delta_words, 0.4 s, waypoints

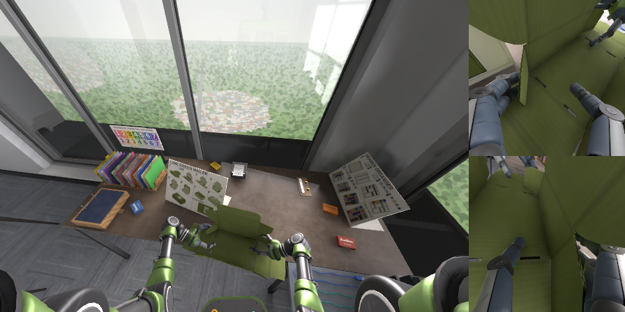R 121 936 311, -77 39 51, 35 -41 84, 61, tips 0 -46 154, 12 40 145, -12 24 147. L -127 924 332, 73 61 30, 42 -6 -91, 75, tips 0 46 146, 12 -45 147, -12 -46 147. Base. Camera 974, 0 68 73, 100 0 0

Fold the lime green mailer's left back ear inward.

R right 1 down 9 away 1 tipaway 1 tipright 2 open 2t500495500i500500500m500496499 L right 55 up 2 near 26 tipnear 3 cw 1 tipright 2 close 2t500501500i500501500m500502500 B500500500
